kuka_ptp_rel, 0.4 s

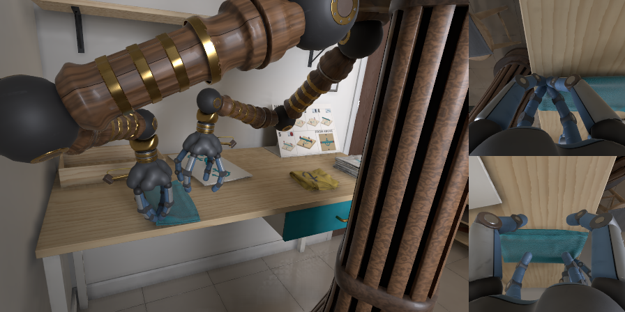R joints 39 46 -96 121 46 -101 -22, 488 3 78, 6 9 -99, -16 98 8, 110, tips 0 -64 179, 65 0 179, 0 65 179, -65 0 179. L joints 58 69 -115 118 66 -76 -106, 503 189 32, -7 -10 -99, 99 14 -8, 6, tips 0 12 178, 13 -1 178, -1 -14 179, -14 -1 177. Torso joints 424. Base. Camera -69 766 498, 46 -83 -32, -86 -50 7

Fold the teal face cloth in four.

R: PTP_REL {A1 0.06, A2 -0.01, A3 -0.05, A4 0.01, A5 -0.02, A6 0.02, A7 -0.02}
R: GRIP(109.9)
L: GRIP(6.4)
L: SET_thumb({thumb_x 0.0, thumb_y 33.3, thumb_z 17.9})
L: SET_index({index_x 42.5, index_y -0.3, index_z 27.5})
L: SET_middle({middle_x 0.0, middle_y -42.6, middle_z 26.9})
L: SET_ring({ring_x -39.7, ring_y -0.2, ring_z 25.5})
